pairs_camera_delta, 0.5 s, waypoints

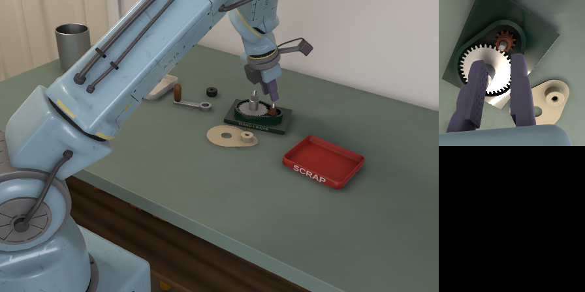R 119 -115 992, 27 70 66, 45 52 -73, 24. Base. Camera 527, 6 -83 -55

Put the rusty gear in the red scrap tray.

position x=+9 y=+26 z=+24 rotation rx=+0.5 ry=+0.1 rz=+0.0 | base forward=+0 left=+0 turn_left=+0.0
